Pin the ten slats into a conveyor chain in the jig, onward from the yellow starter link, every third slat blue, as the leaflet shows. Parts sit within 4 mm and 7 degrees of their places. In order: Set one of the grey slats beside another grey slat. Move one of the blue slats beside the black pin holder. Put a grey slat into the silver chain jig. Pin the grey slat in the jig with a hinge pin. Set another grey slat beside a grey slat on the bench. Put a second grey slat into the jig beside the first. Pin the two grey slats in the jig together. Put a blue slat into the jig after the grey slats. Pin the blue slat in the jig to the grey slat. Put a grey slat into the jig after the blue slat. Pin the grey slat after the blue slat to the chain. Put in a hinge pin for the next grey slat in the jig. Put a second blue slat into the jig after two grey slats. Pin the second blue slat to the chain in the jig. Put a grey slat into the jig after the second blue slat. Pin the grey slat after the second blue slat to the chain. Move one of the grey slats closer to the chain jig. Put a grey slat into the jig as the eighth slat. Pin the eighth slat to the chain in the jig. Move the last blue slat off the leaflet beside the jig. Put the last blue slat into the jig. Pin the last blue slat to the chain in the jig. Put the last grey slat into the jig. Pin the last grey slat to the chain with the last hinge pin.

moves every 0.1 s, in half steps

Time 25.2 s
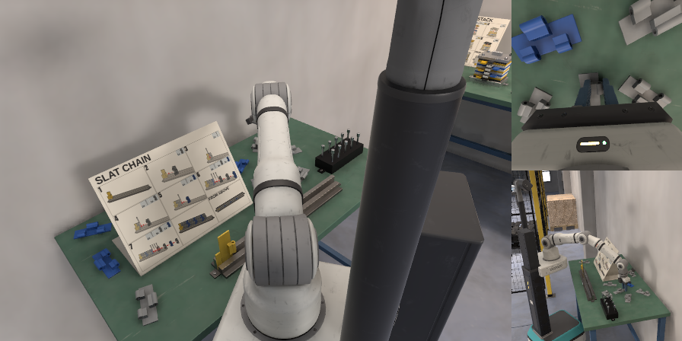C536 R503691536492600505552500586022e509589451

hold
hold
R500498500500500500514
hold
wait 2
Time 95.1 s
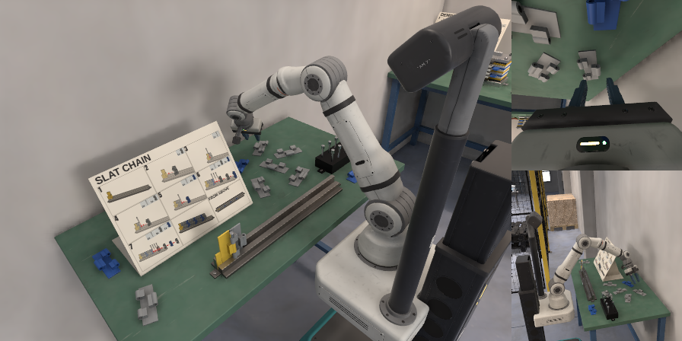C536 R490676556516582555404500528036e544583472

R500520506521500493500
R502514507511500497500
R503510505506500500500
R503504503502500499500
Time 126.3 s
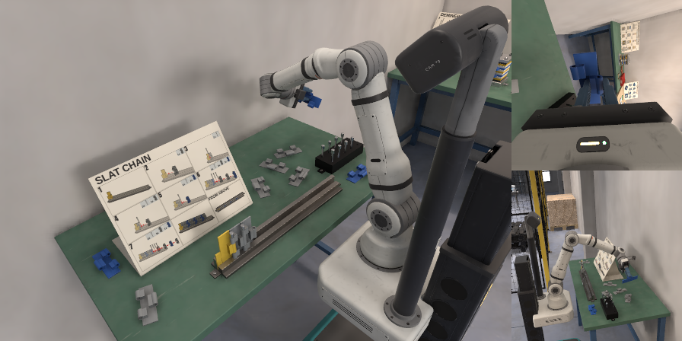C536 R546635564562545565538411524022e564572462

B484500549
R498500499 B481500561
B478500573
R499500498500498500500 B475501584
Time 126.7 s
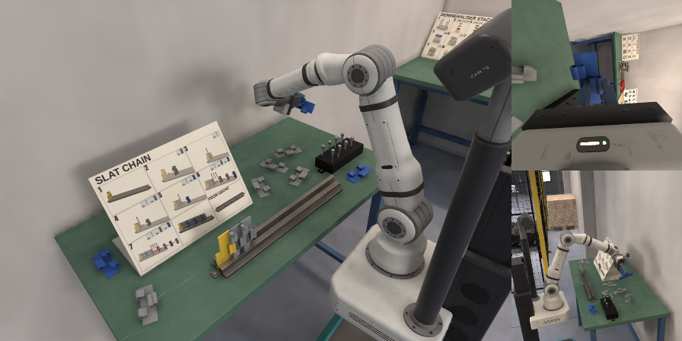C536 R537635552554544571535411529022e567572453

B473501596
R501498498 B471501608
B469501619
R496500499 B467500630
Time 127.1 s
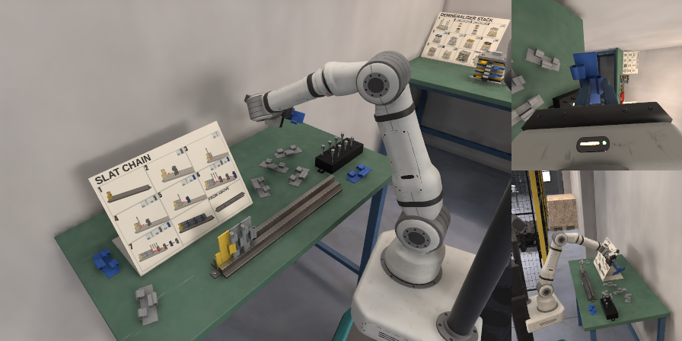C536 R524635531540545580529411535022e572572440

B466501636
R499500498 B466502639
B466500645
B469501647
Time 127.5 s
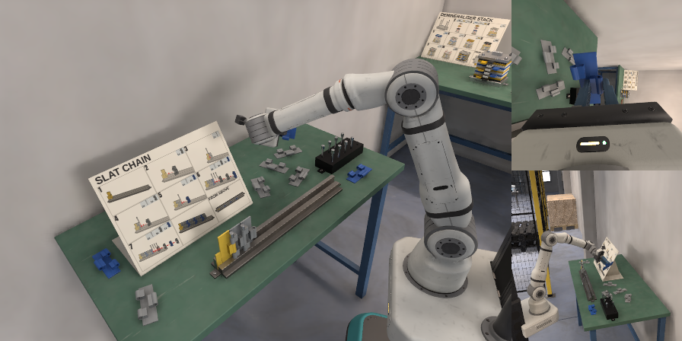C536 R515635505523545586522411540022e581572424

B470501645
B468498641
B472502630
B474503621
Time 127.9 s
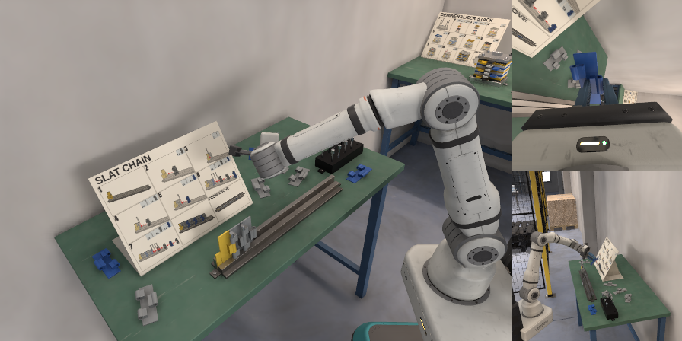C536 R505635465498544590509411544022e590572409

R498502499 B473499614
B477502604
B480504596
R496502499 B480501589
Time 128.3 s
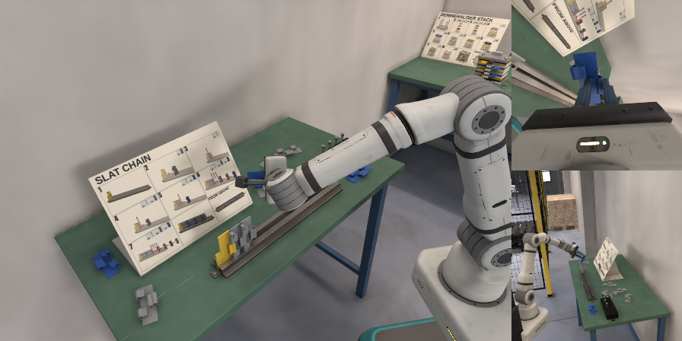C536 R506636441481544588501411545022e600572400

B484504577
B489505563
R496504499 B492504550
B495505537
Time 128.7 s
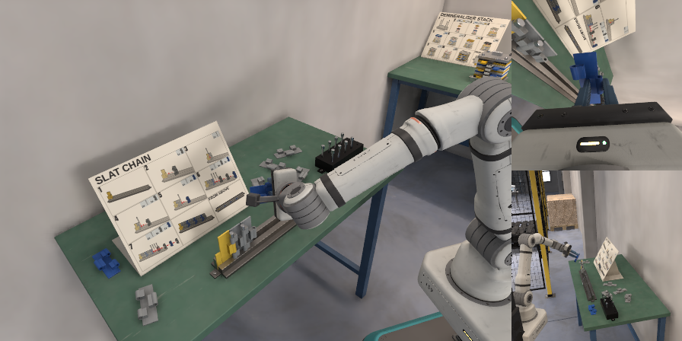C536 R507635427473545585497411545022e606572395

R498500499
R499500502
R502498507500502500500
R501500502
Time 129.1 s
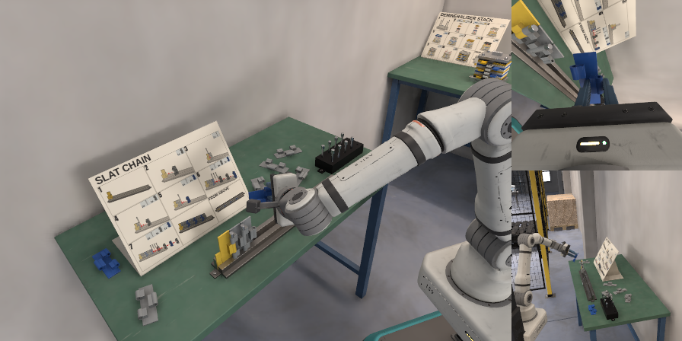C536 R506635423470545584495411545022e606572394

hold
hold
hold
R500502500499500502500 B500500500
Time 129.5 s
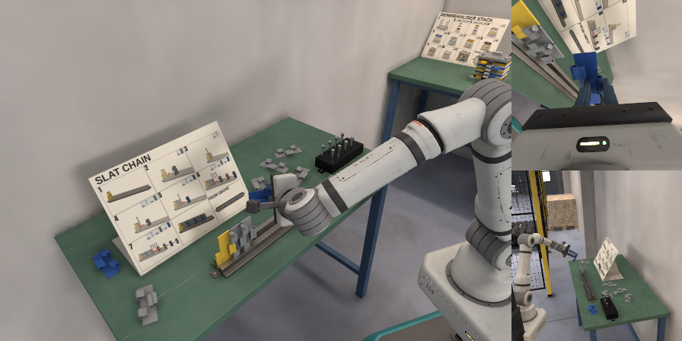C536 R506635423470545584495411545022e606572394

R503512503498500508500
R502524507493500517500
R509534513489502532500
R511544513484502545500
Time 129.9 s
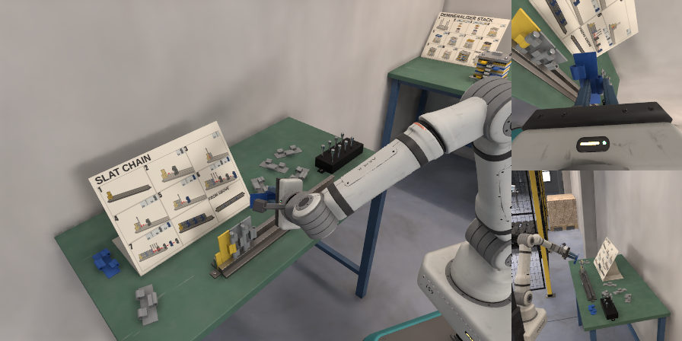C536 R507640424465544583507413549022e607572394

R509550513482502553500
R511546513480502557500
R509546513480502559500
R507546512480502559500
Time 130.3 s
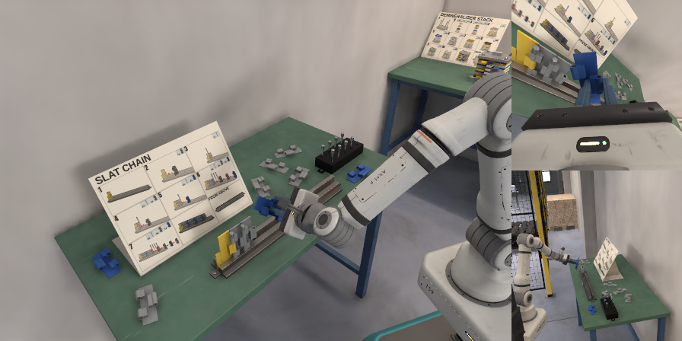C536 R509651427447536577544434561022e610571396

R505544514479502556500
R504542516479504556500
R502542517480504559500
R497544518480502557500
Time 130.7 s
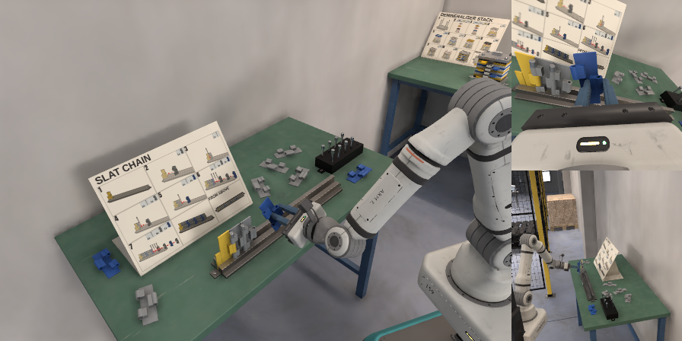C536 R509660431436523574566468567022e604573396

R491540518482502551500
R487534519484502545500
R485526517489502534500
R486518513494502523500
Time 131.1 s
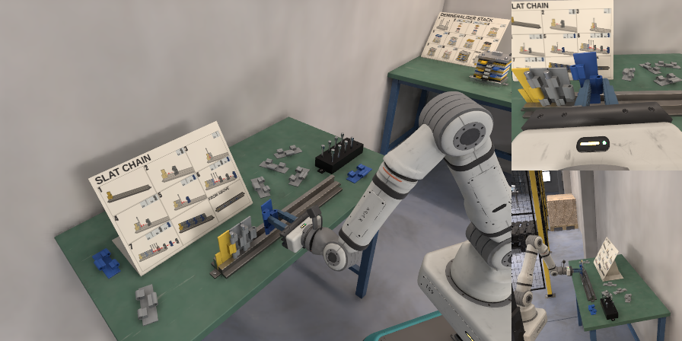C536 R507667434432512573572493569022e592579397

R490512508496500514500
R492508506498500508500
hold
hold
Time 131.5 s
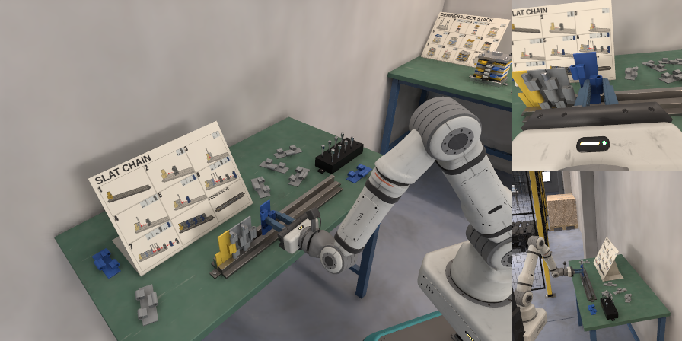C536 R505669435432509573573500569022e588582397

hold
hold
R500500500
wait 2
R494500500498500499500
R487500503498502499500
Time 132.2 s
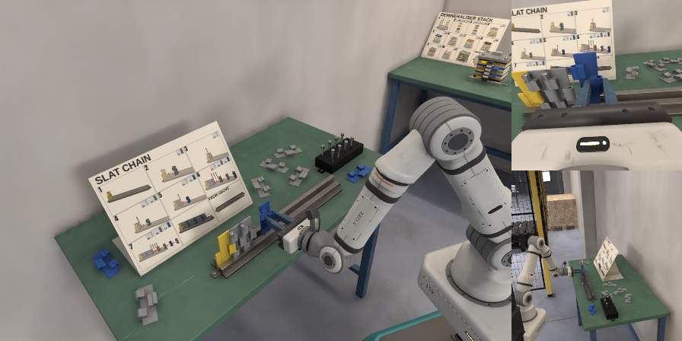C536 R505669435432509573573500569022e588582397

R485504508
R487506509
R490508506
R496512501
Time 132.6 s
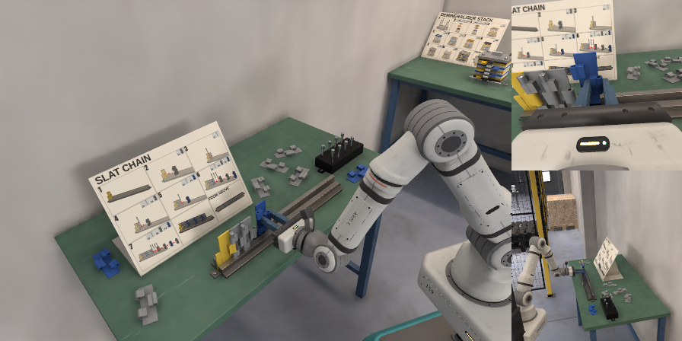C536 R502670437433510573574500568022e586583398

R498518499
R501522498
R501524498
R499532498
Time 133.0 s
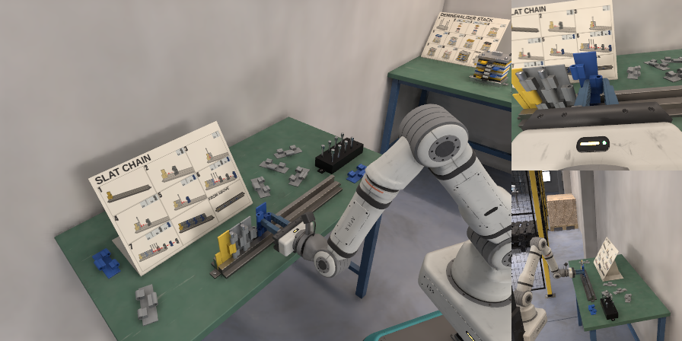C536 R502672437432507573574501568022e583585398

R495532497
R491528495
R488510492
R491496489
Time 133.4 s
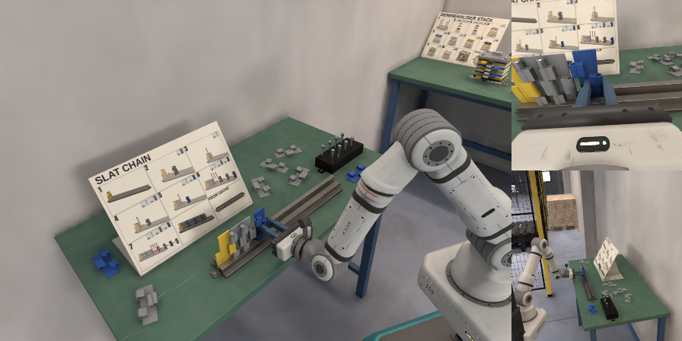C536 R500676435433510573574500568022e581587397

R489496489
R487498486
R485498486
hold
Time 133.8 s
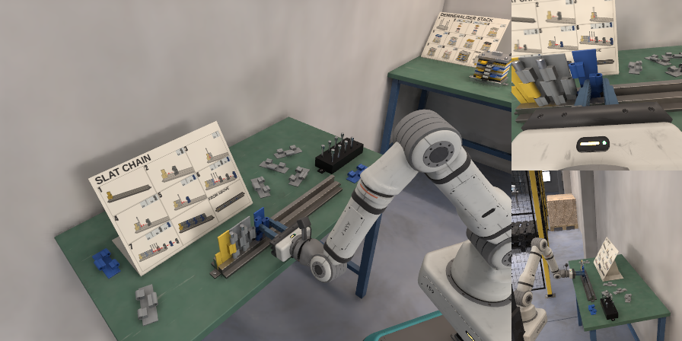C536 R500676435434510574575499567022e580588396

R485498486
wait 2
R499498498
R509494506
R510476509
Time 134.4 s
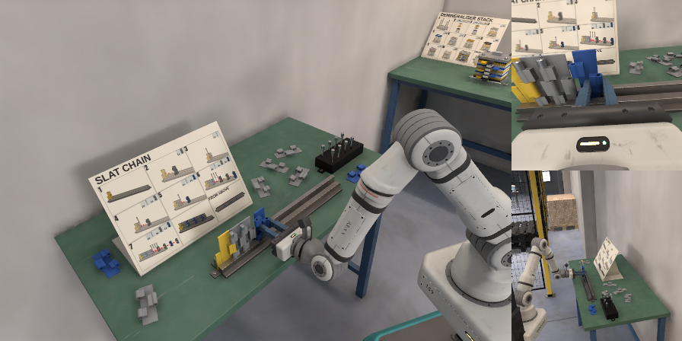C536 R501676436432510573573500568022e581587397

R511458505
R519462493
R525476486
R518488488
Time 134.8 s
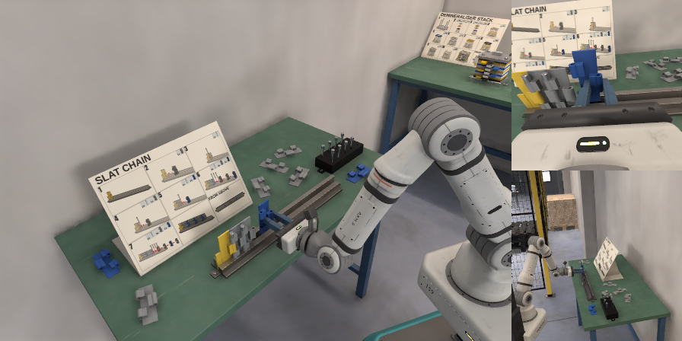C536 R504669435432510573573500568022e588582397

R507496496
hold
hold
hold
R488506507496498499500
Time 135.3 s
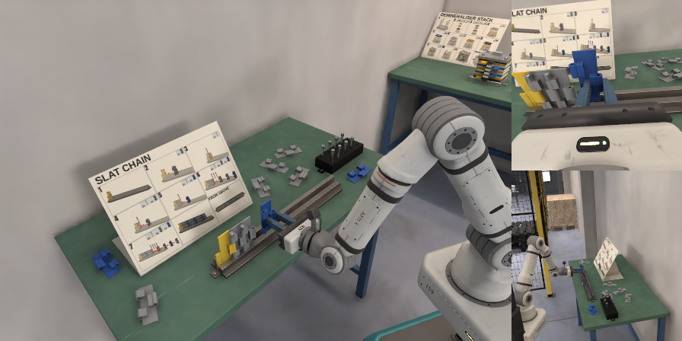C536 R505668434432510573573500568022e589581397

R478512513494498498500
R477512515
R485508510
R490510506
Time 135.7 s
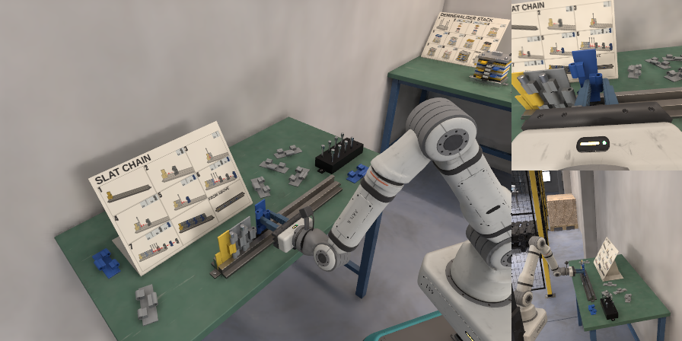C536 R501670437432512572573501568022e587583398

R495512503
R498518501
R498522501
R498524501
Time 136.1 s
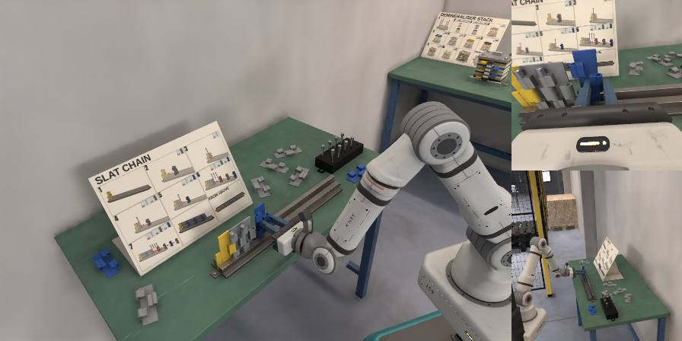C536 R501673437432512572573501569022e584585398

R498520499
R496510499
R493504496
R488500491
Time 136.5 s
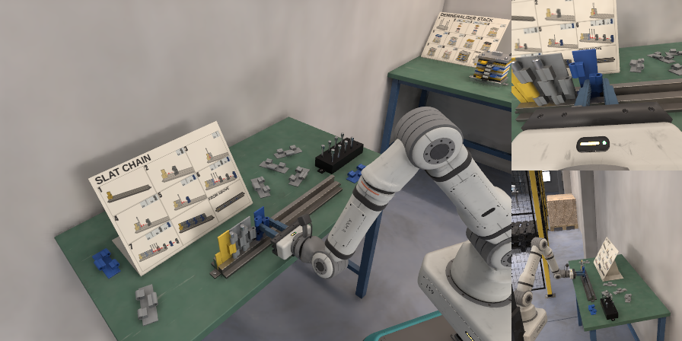C536 R500677436432512572573501568022e582587398

R486500490
R488498491
R491498494
R493498496
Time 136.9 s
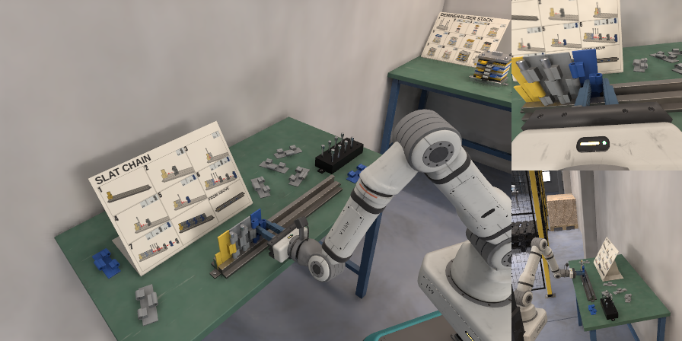C536 R498677434432512572573501568022e581587396

hold
hold
hold
R500500500500500500510
R500500500500500500508
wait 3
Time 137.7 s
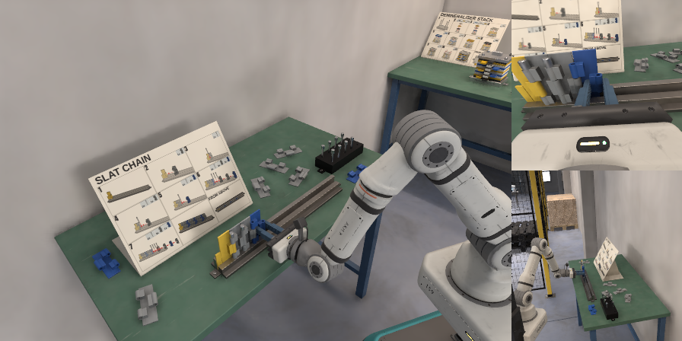C536 R498677434432512572573501568022e581587396

hold
hold
hold
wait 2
R512498487
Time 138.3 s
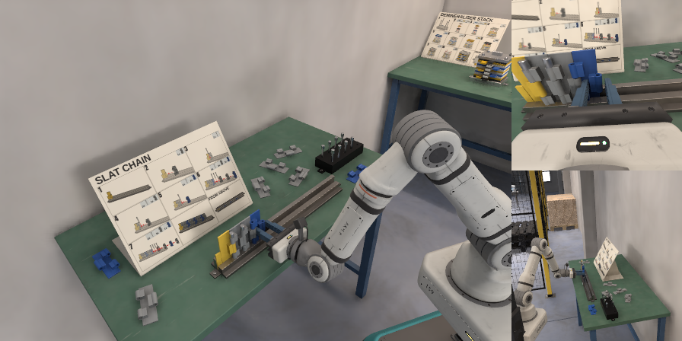C536 R498677434432512572573501568030e581587396

R526494472
R542484460503500497500
R551470464506502491500
R551436497509512488500
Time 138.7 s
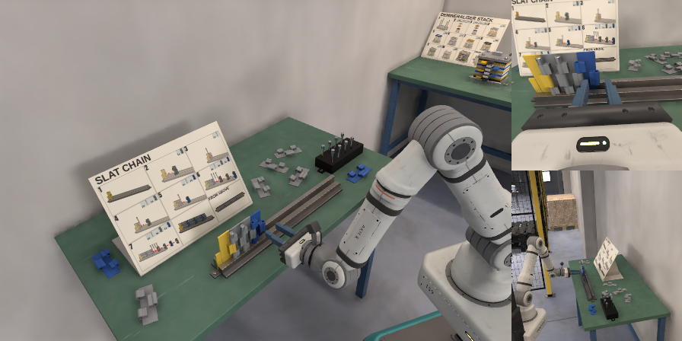C536 R507672426433513573574496568030e587583392

R546406535512524485500
R548400567512536480500
R552410583509542475500
R558434599503546468500
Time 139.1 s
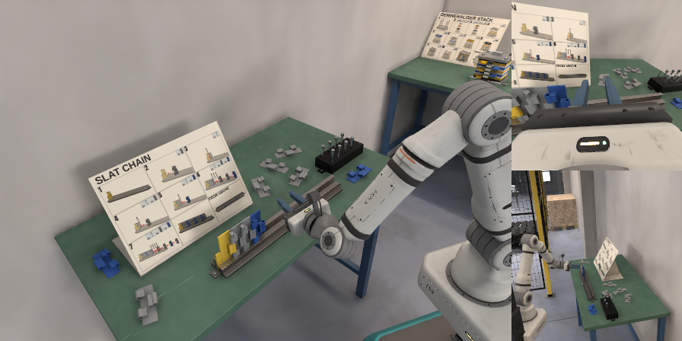C536 R517652441457516589586479546030e602574396

R566454609496548460500
R570472610489548456500
R568484608481546455500
R567492605472542457500
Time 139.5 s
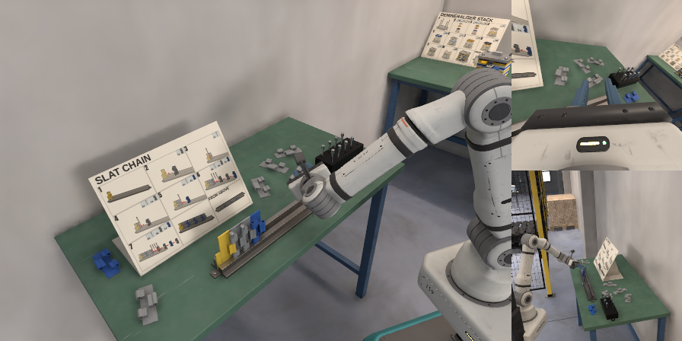C536 R532647464495533594586454520030e607571404

R568496601465540460500
R568500599460536464500
R566506601453532469500
R565508603447526475500
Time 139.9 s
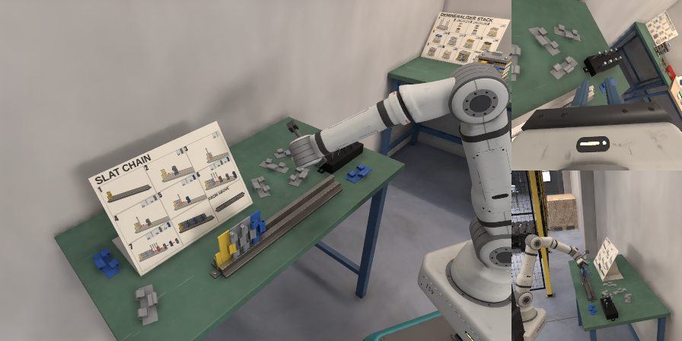C536 R546648485529557577577438517030e608572413

R566508601443522482500
R564508602441514490500
R561508604440508498500
R559508605442500507500
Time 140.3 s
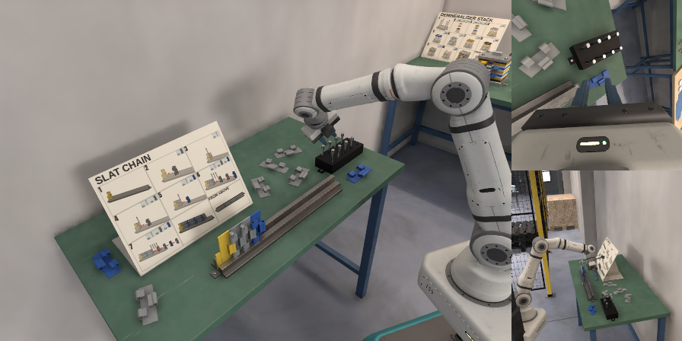C536 R559649507538582542576446536030e608575428

R557508604446496514500
R557508604455490521500
R554508606462488527500
R552510607471484531500
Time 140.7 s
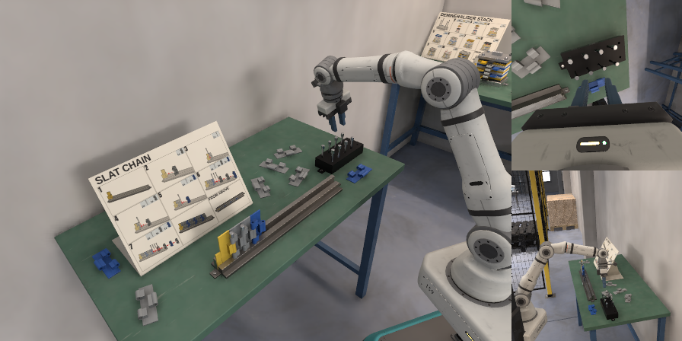C536 R570651530521597515579474556030e611580445

R550516607477482531500
R542526588483484526500
R532536567486486521500
R517540538490490514500
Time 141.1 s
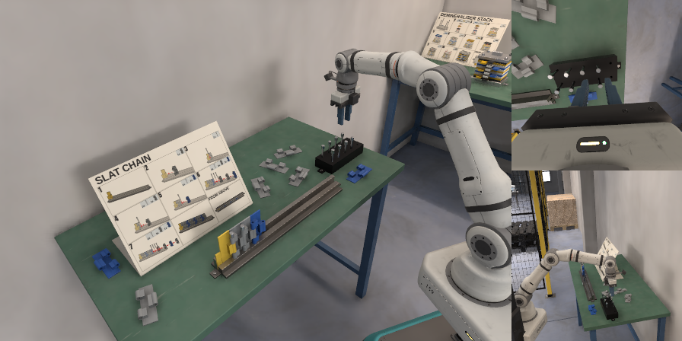C536 R577656546503600504575495565030e616588461

R507538514492492506500
R501528502
R500518500
R500510500500500500500
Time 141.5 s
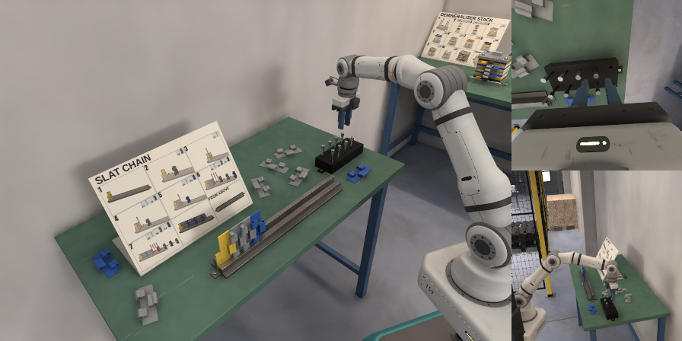C536 R578663548500600500573500568030e617591464

hold
R500502500
hold
hold
R501514498499500502500
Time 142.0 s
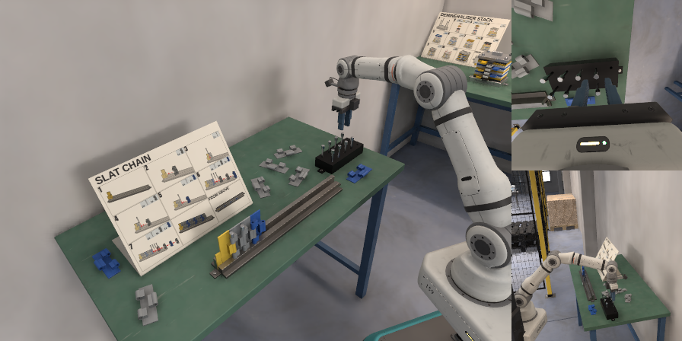C536 R578663548500600500573500568030e616591465

R501528496
R503534497
R501532498
R500526500
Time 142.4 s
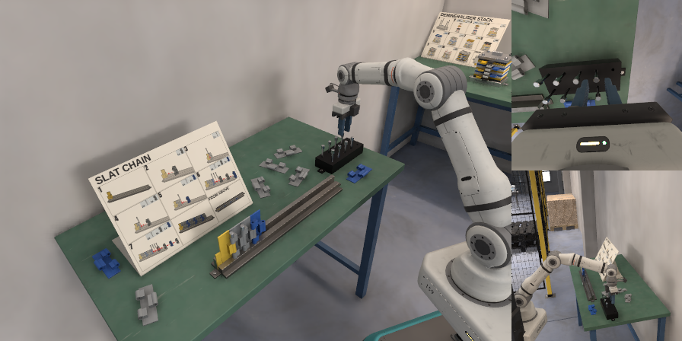C536 R578670547500600500573501568030e617591465

R500518500
R500508500
R500502500
hold
